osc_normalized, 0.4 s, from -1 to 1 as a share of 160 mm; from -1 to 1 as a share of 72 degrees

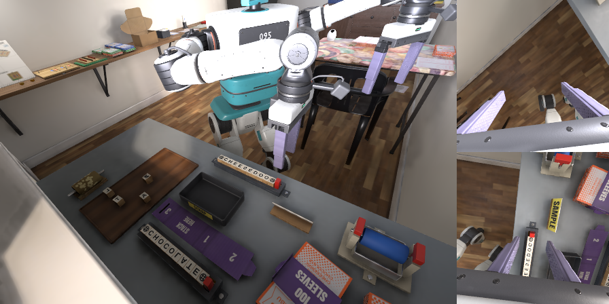R 550 -170 154, 0 0 -100, 51 -86 0, 60. L 481 229 228, 0 0 -100, 0 -100 0, 128. Camera 873 -435 526, -71 25 -66, 39 92 -8

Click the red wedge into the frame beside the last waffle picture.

done
